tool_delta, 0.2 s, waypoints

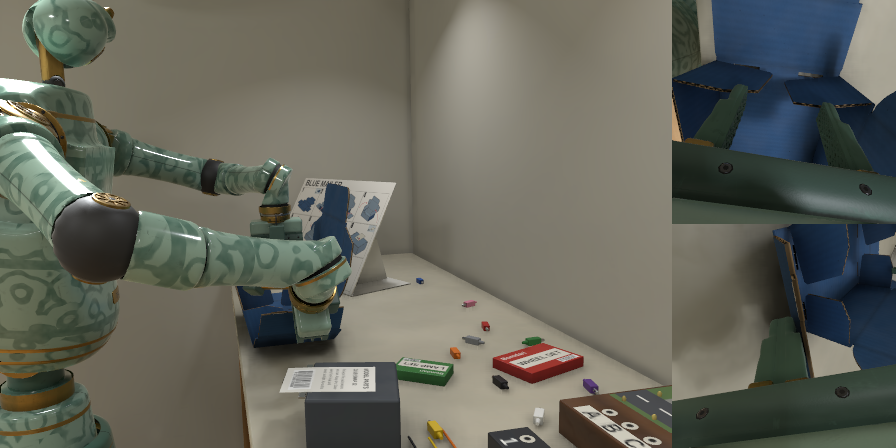R -67 297 933, -18 64 75, -15 -77 62, 0. L -135 278 1253, 1 100 1, 99 -1 14, 64. Base. Camera 1165, 0 14 99, 100 3 0

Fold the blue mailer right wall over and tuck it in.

R499500501500500500500 L501499511502500500493 B500500500
